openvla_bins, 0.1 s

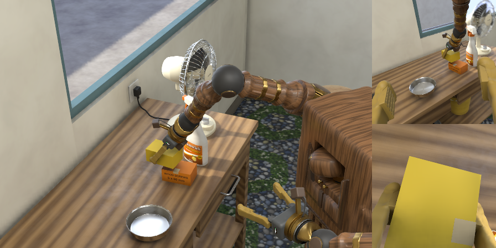R -91 104 1878, -49 55 68, 48 -48 74, 79. L 182 186 1275, -55 -37 75, 82 -41 40, 100. Camera 1190, -3 -85 -53

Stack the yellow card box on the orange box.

135 132 129 128 123 125 147 128 128 128 128 128 128 255
